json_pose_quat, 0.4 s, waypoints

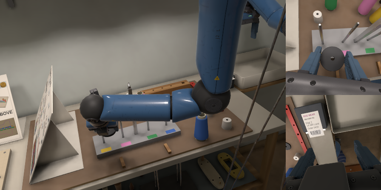R 577 -251 271, 0 0 -100, 0 -100 0, 94. L 336 484 145, 59 -15 -79, -26 -97 0, 54. Base. Camera -410 529 694, 84 -21 -51, -30 -95 -10
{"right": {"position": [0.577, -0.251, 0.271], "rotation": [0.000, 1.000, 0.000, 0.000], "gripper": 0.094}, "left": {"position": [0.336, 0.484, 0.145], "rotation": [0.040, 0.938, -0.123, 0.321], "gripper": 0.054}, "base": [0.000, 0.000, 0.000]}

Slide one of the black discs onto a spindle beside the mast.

{"right": {"position": [0.578, -0.251, 0.271]}, "left": {"position": [0.376, 0.448, 0.202], "rotation": [0.082, 0.913, -0.246, 0.315], "gripper": 0.044}}
